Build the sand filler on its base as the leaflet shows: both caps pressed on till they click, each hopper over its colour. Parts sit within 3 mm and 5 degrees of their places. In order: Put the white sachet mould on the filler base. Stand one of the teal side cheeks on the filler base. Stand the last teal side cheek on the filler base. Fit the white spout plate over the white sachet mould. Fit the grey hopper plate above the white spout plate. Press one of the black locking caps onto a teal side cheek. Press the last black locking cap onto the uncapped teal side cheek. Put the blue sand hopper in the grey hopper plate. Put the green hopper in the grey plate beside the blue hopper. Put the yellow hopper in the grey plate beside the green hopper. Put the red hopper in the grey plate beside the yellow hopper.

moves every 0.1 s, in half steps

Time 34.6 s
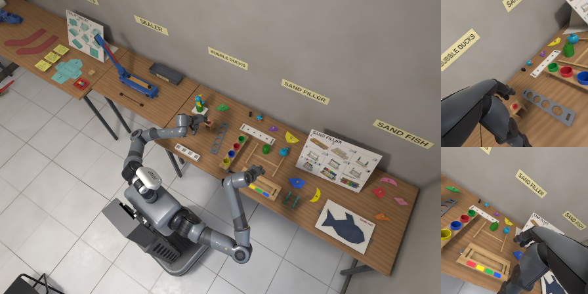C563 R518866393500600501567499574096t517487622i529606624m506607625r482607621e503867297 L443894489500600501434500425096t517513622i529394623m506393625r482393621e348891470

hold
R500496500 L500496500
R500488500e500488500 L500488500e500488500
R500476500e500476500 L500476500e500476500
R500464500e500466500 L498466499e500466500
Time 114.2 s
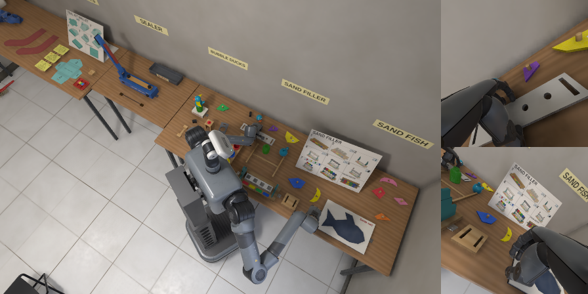C563 R600911352500600501559499580022t517527623i525566625m506566625r487540567e517862275 L538949506500600500459500409030t516485611i527423612m506456565r487459558e440882467

L498436499t502491499i499508498m500500502r500500502
L501410498500502500500t502490498i499509497m500500503r500500502
L501396494500506500500t502489498i499510497e485482524
L499394487500512500500i499511497e483478528
L498402469500528500500e474474528
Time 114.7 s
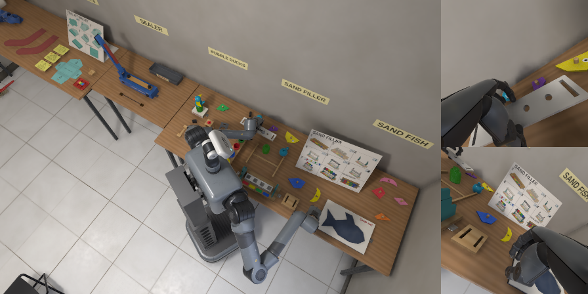C563 R600911352500600501559500580022t517527623i525566625m506566625r487540567e517862275 L537926505501600500456500410029t517485612i527423612m506456568r487458560e436878471

L499414452500546500500t502487497i499512496
L498434440500556500500
L497456433499562502500t502486497i499513496
L498476429499566502500
L498488429498566499500t503484496i499515495m500500499
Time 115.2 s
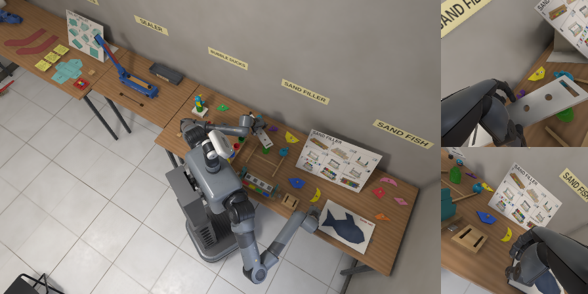C563 R600911352500600501559500580022t517527623i525566625m506566625r487540567e517862275 L537910490500600500417500444029t517485612i527423612m506456568r487458560e426870478

L498492431498564499500
L498494431498564499500
L498494431498566499500t503482495i499517494r500500499
L498494431498566499500e505452537
L499494432498564499500t503481495i499518494m500500499
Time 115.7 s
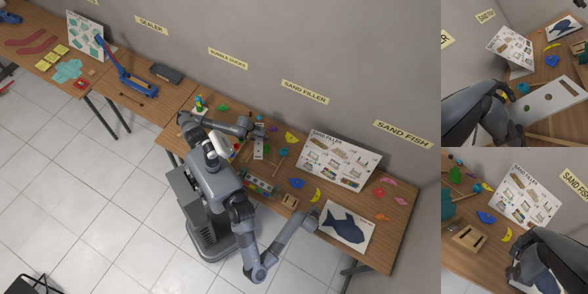C563 R600911352500600501559500580022t517527623i525566625m506566625r487540567e517862275 L537908471500600500400500501029t517485612i527423612m506456568r487458560e424859486

L499494432498564499500
L499494434498564499500t503479494i499519493
L499494434498566499500
L499494432500566500500t503478494i498521492m500500499r500500499
L499492432500564500500
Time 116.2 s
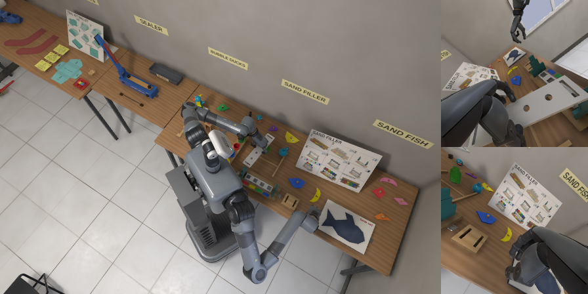C563 R600911353500600501559500580022t517527623i525566625m506566625r487540567e517862275 L536907453499600501418499558029t517485612i527423612m506456566r487458559e432852493

L499492432497564501500t503477493i498522491
L499494432497564501500
L499494432498564499500t504475493i498523491r500499499
L499494434500564500500
L499492434500564500500t505474492i498524490m500499499
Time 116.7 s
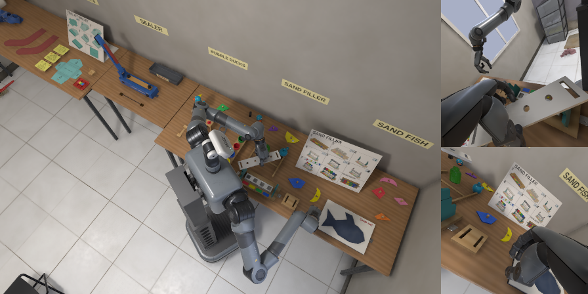C563 R600911353500600501559500580022t517527623i525566625m506566625r487540567e517862275 L536906435499600501466499594029t516485612i527422612m506456566r487458558e450854494

L499492432499564502500
L499492434499564502500t505473491i498526489
L499494434500564500500
L499498438498558499500t505472491i498527488m500500499r500500499
L499502447498550499500t505471490
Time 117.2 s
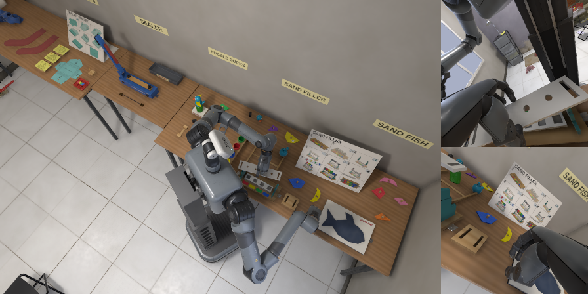C563 R600911352500600501559500580022t517527623i525566625m506566625r487540567e517862275 L536904416499600501524499597029t516485612i527422612m506455565r486457558e472857489

L499510467500532500500
L499518487t505470490i498528487
L498514499500502500500
L499506502
hold
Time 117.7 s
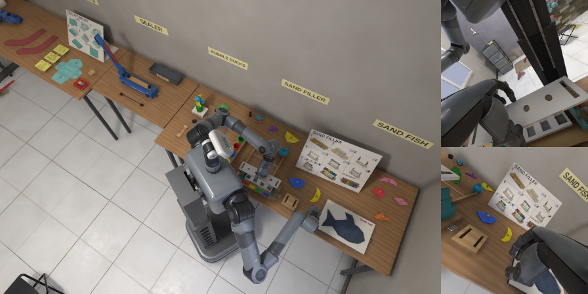C563 R600911353500600501559500580022t517527623i525566625m506566625r487540567e517862275 L536907412499600501539499592029t516485612i527422612m506455564r486457557e478859485

hold
hold
L500502500
L500506500501500503500
L503510499
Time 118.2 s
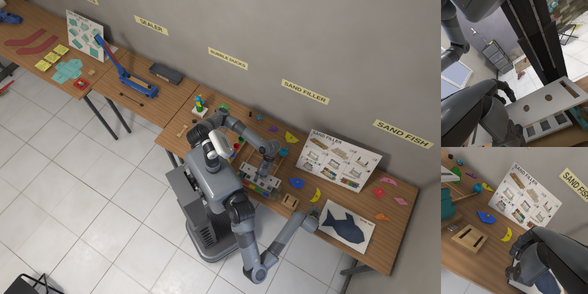C563 R600911352500600501559500580022t517527623i525566625m506566625r487540567e517862275 L536908412499600501539499592029t516485612i527422612m506455564r486457557e478859485

L504510500503500503500
L503510499503500503500
L503510499503502503500
L503510499
L503510499501500503500
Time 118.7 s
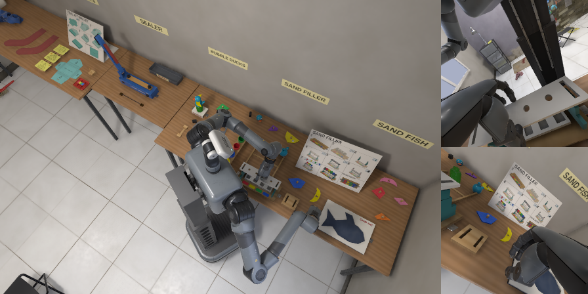C563 R600911352500600501559500580022t517527623i525566625m506566625r487540567e517862275 L537911412496600504540498592029t516485612i527422612m506455564r486457557e480860483

L502510501
L500510500
L500510500
L500510500
L500510500
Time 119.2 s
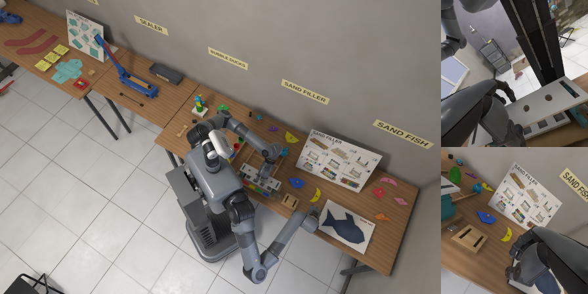C563 R600911352500600501559500580022t517527623i525566625m506566625r487540567e517862275 L537914412495600504539498592029t516485612i527422612m506455564r486457557e481860483

L500510500
L500510500
L500510500
L498510499t506470489m500500499
L498510499
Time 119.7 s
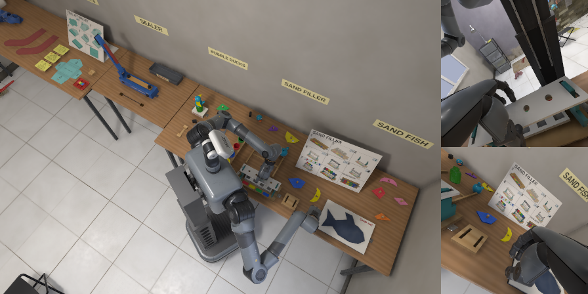C563 R600911352500600501559500580022t517527623i525566625m506566625r487540567e517862275 L537917412495600504539498592029t516485612i527422612m506455564r486457557e480861482

L500510500
L500508500
L500504500
hold
hold
L500500500
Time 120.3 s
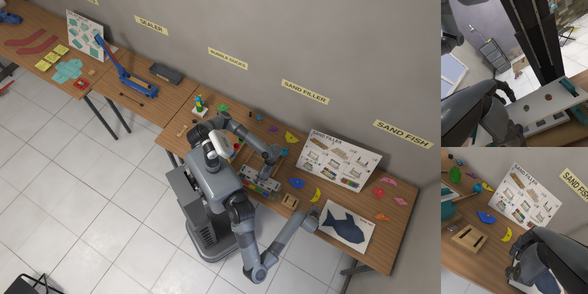C563 R600911352500600501559500580022t517527623i525566625m506566625r487540567e517862275 L537919412495600504539498592029t517484612i527422612m506455563r486457557e480862481

L498504499503502499500
L498508499503504499500
L498508499
L500510500
L500510500
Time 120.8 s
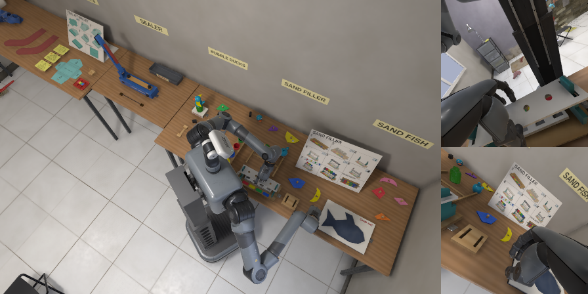C563 R600911352500600501559500580022t517527623i525566625m506566625r487540567e517862275 L537921412495600505541497591029t517484612i527422612m506455563r486457557e481862481

L500510500
L500510500
L500510500
L500510500
L500510500
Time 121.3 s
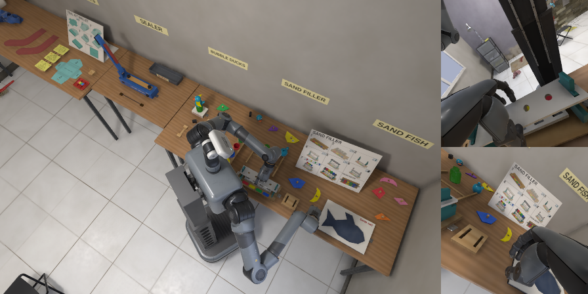C563 R600911352500600501559500580022t517527623i525566625m506566625r487540567e517862275 L537924412495600505541497591029t517484612i527422612m506455563r486457557e480863480

L500510500
L500510500
L500510500
L500510500
L500510500
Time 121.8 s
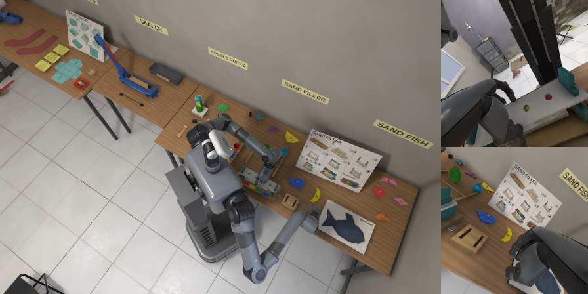C563 R600911352500600501559500580022t517527623i525566625m506566625r487540567e517862275 L537927412495600505541497591029t517484612i527422612m506455563r486457557e480864479

L499508502
L499508502
L500510500
L500510500
L500510500
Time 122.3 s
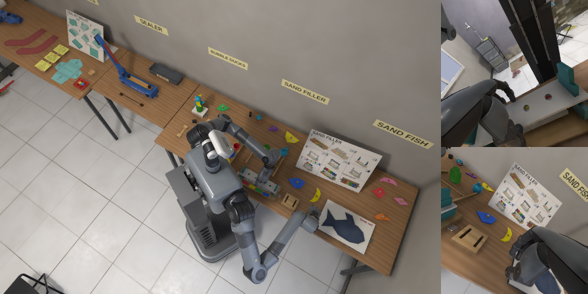C563 R600911352500600501559500580022t517527623i525566625m506566625r487540567e517862275 L537930412495600505541497591029t517484612i527422612m506455563r486457557e480865479

L500510500
L500510500
L500510500
L500500500
hold
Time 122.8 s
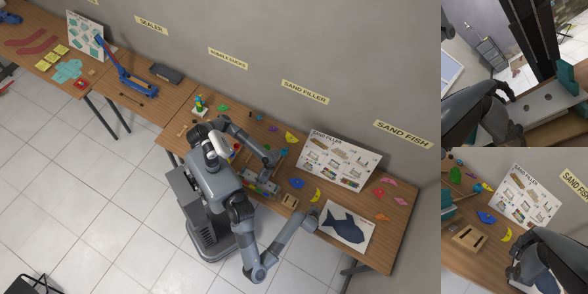C563 R600911352500600501559499580022t517527623i525566625m506566625r487540567e517862275 L537931412495600505541497591029t517484612i527422612m506455563r486457557e480865478

hold
hold
hold
hold
L499498502t505474492i498525490
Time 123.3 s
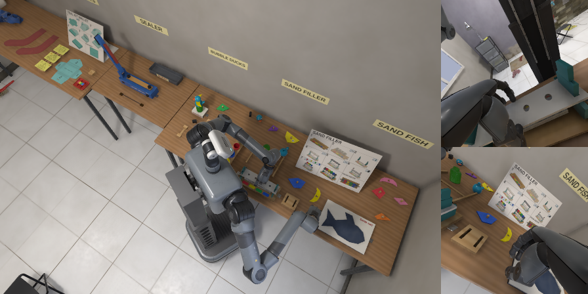C563 R600911352500600501559500580022t517527623i525566625m506566625r487540567e517862275 L537931412495600505541497591029t517484612i527422612m506455563r486457557e480866478

Lt502489498i499511497
L500498500t500500501i500500501
Lt500501502i500499502
Lt500502502i500498503
Lt500503503i500497504
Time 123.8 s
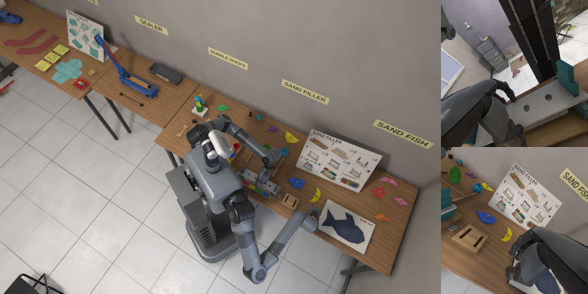C563 R600911352500600501559500580022t517527623i525566625m506566625r487540567e517862275 L537931412495600505541497591031t517485613i527421614m506455563r486457557e480865478

Lt500504506i500495507m500500501
Lt500510509i501490510m500501505r500501504
Lt500510508m500502507r500502506
L500498500t500508504i500494503m500501507r500502507
L500488500m500500506r500501505
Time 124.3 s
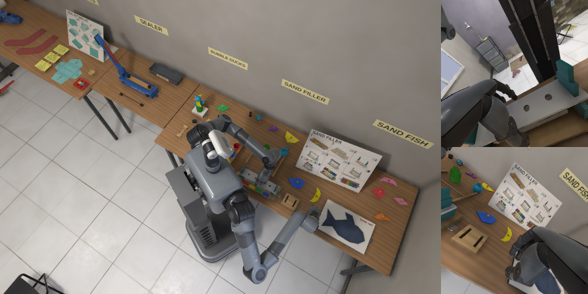C563 R600911352500600501559500580022t517527623i525566625m506566625r487540567e517862275 L537931412495600505541497591048t517497624i528409626m506457570r487460563e480865478

L500476500t500502500m500499504r500500504
L498474499m500499503
L498478499
L500488500t500501500m500500501
hold
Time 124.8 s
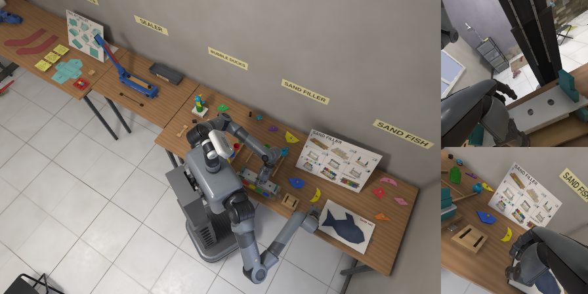C563 R600911352500600501559500580022t517527623i525566625m506566625r487540567e517862275 L537925412495600505541497591051t516499624i528408625m506456575r487460567e480864480

hold
hold
Le493514490
Le481538474
Le470554458
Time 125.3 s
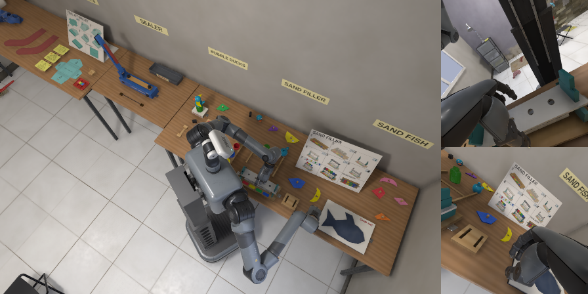C563 R600911353500600501559500580022t517527623i525566625m506566625r487540567e517862275 L537925412495600505541497591051t516500624i528408625m506456575r487460567e478868477

L500500500e470556450
Le472554444
Le476550441
Le483532455
hold
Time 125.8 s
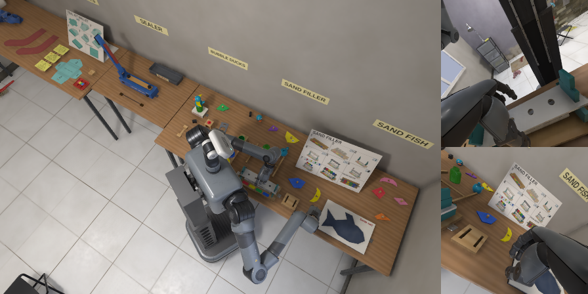C563 R600911352500600501559500580022t517527623i525566625m506566625r487540567e517862275 L537925412495600505540498591051t516500624i528408625m506456575r487460567e471881464

hold
hold
hold
L501482503
L498464505501498498500t501495497i500505495
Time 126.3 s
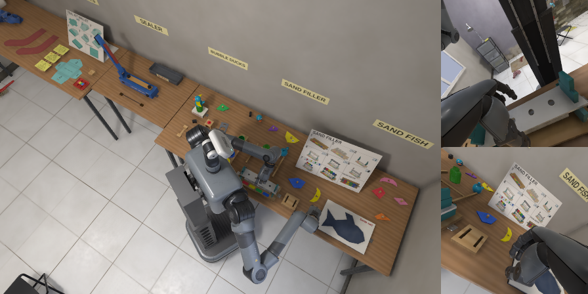C563 R600911352500600501559500580022t517527623i525566625m506566625r487540567e517862275 L537924412495600505541497591051t516500624i528408625m506456575r487460567e471880464

L491446520501490498500t501491491i500510489e490482537
L482440540500480500500t501488486i500511486e471480551
L473454567498468499500t500491495i500503501
L463476584498458499500t500485497i499513498m500500497r500500498
L459490593498454499500t500499496i500501495m500501500r500501500
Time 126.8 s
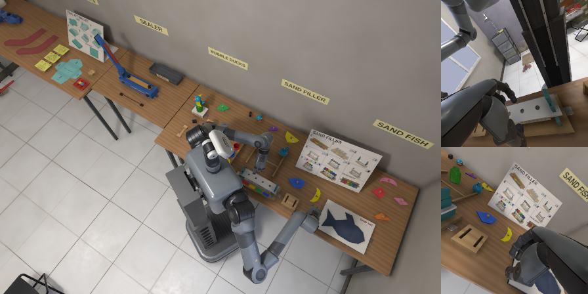C563 R600911353500600501559500580022t517527623i525566625m506566625r487540567e517862275 L530912428496600504514497599023t517481614i526426616m506456573r487460566e459877474

L458496595500454500500t500493498i499509495m500500499r500500499
L459498593501452498500t501483495i499515494m500500497r500500497
L458498591501452498500t500502500i500499500m500500501r500500501e397484500
L453498591500452500500t500508497i501492498e399482491
L450498589500454500500t499514499i501486500e404480486
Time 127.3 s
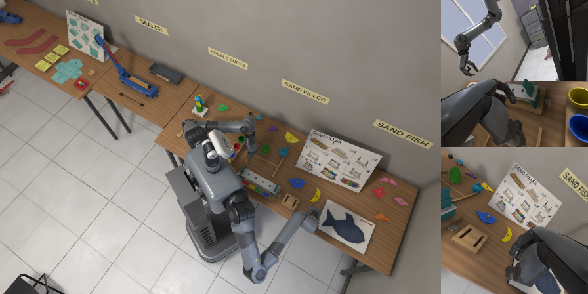C563 R600911352500600501559500580022t517527623i525566625m506566625r487540567e517862275 L518911453496600501469498595023t518481609i526426610m506457574r487460566e431873477

L445498585501454498500
L442498582501452498500
L439498580501452498500
L435500578501452498500
L430500574501452498500e427484442
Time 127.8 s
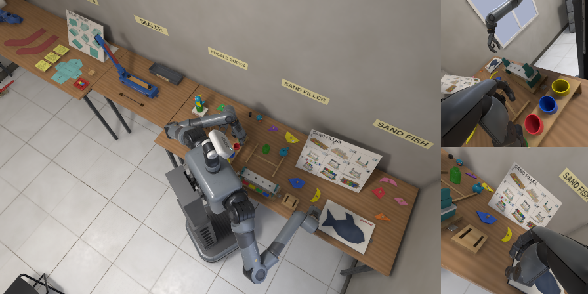C563 R600911352500600501559500580022t517527623i525566625m506566625r487540567e517862275 L501911475498600500431499572031t517486609i527421610m506457575r487460567e406866468

L430498570501452498500e439488436
L428500569502452501500e445488436
L426506568502454501500
L427520566501456498500
L433536562501458498500
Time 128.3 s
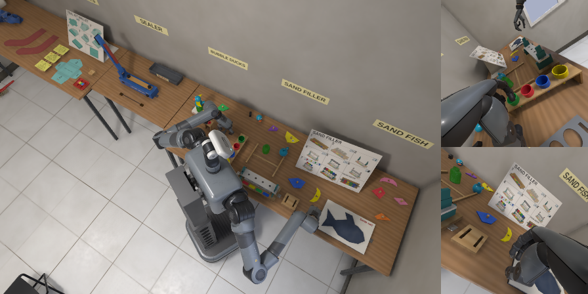C563 R600911352500600501559500580022t517527623i525566625m506566625r487540567e517862275 L480914494500600499407500535031t517486609i527421610m506457575r487460567e392863451

L445560550502466501500
L459578539502474501500
L477586523502484501500
L491578511
L498556504
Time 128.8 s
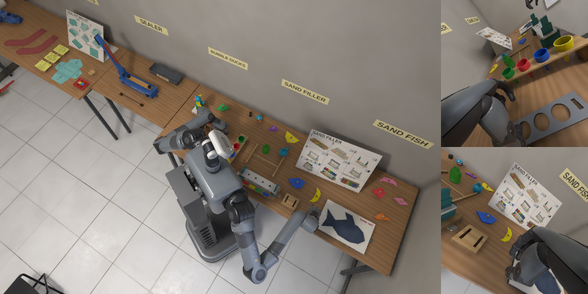C563 R600911353500600501559500580022t517527623i525566625m506566625r487540567e517862275 L472934500499600500402499520031t517486609i527421610m506457575r487460567e393867444

L500532500
L501514498501498498500
L500506500
L500502500500500500500
hold
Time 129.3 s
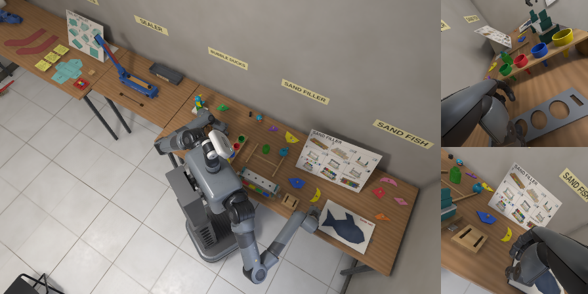C563 R600911352500600501559500580022t517527623i525566625m506566625r487540567e517862275 L472937500500600500402500519031t517486609i527421610m506457575r487460567e394868443

hold
L500502500t500503504i500497504
L496514500t500506508i500495508
L491528500i500495508
L488538501
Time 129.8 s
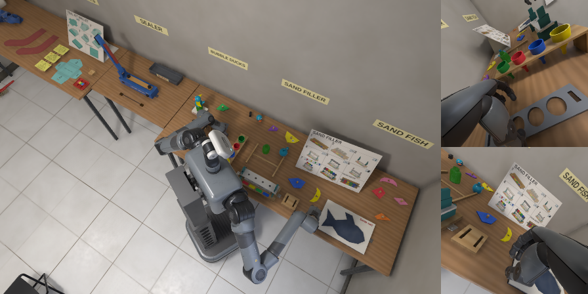C563 R600911352500600501559500580022t517527623i525566625m506566625r487540567e517862275 L471941501500600500402500519039t517492616i527415619m506457575r487460567e394868443

L487540501t500502502
L490534502
L497526503
L500524500
L500522500
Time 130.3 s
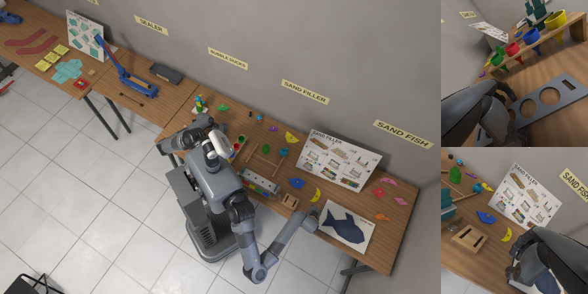C563 R600911352500600501559499580022t517527623i525566625m506566625r487540567e517862275 L470948501500600500402499519041t517493618i527415619m506457575r487460567e396870443

L499520497
L499516497
L498512499
L498510499
L498508499
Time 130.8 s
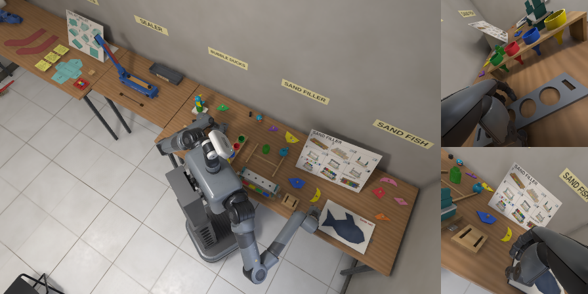C563 R600911352500600501559499580022t517527623i525566625m506566625r487540567e517862275 L470948501499600500402499519041t517493617i527415619m506457575r487460567e396870443

hold
Li500499500
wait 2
Lt500495493i500505493
L501512498
L501510498t501495493i500505493
L500504500t500498498i500505496
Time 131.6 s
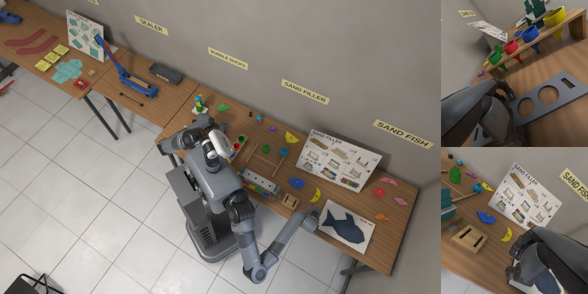C563 R600911353500600501559500580022t517527623i525566625m506566625r487540567e517862275 L470950501499600500402499520034t517488610i527419611m506457575r487460567e397871443

Lt500489500i499511499m500500499r500500499
L500502500t501477497i498521495m500500497r500500497
Lt503467492i498529490
Lm500500497r500500497
L500508500t504470491i498527488m500500497r500500497
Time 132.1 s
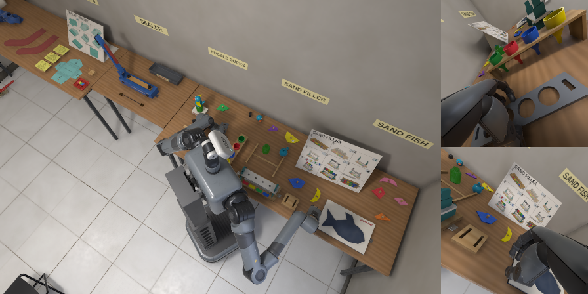C563 R600911352500600501559499580022t517527623i525566625m506566625r487540567e517862275 L470950501500600500402500519029t516485611i527422612m506456571r487460563e397871443

L500510500500500500500t504474493i498524490m500500497r500500497
Lt504476494i498522492m500500497r500500497
hold
Lt504479495i499520493m500500497r500499498
Lt504482496i499517494m500499498
L500506500t503486497i499513496r500499499
L500490500t503489499i499510498m500500501r500499501
